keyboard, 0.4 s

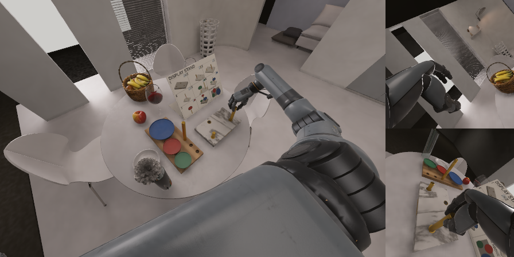R 259 573 540, -7 100 0, -98 -7 -17, 10, tips 18 34 123, 25 59 125, 6 61 124, -13 55 121. L -561 210 294, -17 79 59, 14 61 -78, 60, tips 17 -9 124, 27 -85 125, 6 -85 125, -16 -85 121. Base. Head -24 55. Camera 1448, 0 82 57, 100 0 0

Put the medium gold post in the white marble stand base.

R> a3 f10 w1 x10 thumb -2 0 0
